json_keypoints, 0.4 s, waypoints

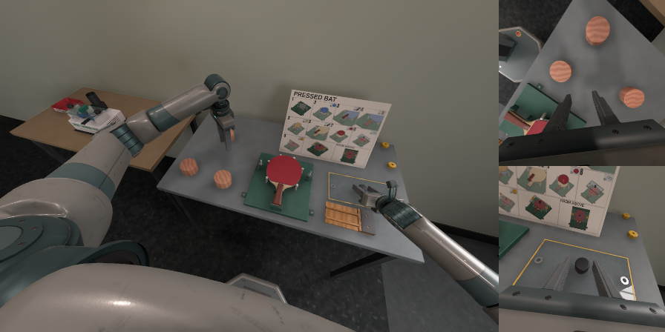R 674 -342 862, 77 10 -63, 13 -99 0, 53. L 645 287 990, 0 -1 -100, 69 72 0, 51. Base. Camera 128 21 1564, 59 18 -79, 29 -96 0
{"right": {"points": [581.4, -354.0, 937.5, 668.8, -305.6, 861.7, 678.6, -378.0, 861.9]}, "left": {"points": [644.9, 287.8, 1109.5, 669.7, 312.8, 989.4, 620.2, 261.3, 989.7]}, "base": [0.0, 0.0, 0.000]}

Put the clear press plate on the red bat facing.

{"right": {"points": [581.2, -354.0, 936.8, 670.6, -320.4, 861.0, 676.4, -363.4, 861.1]}, "left": {"points": [645.1, 287.6, 1109.4, 669.8, 312.6, 989.3, 620.3, 261.2, 989.6]}, "base": [-0.1, 0.1, 0.000]}
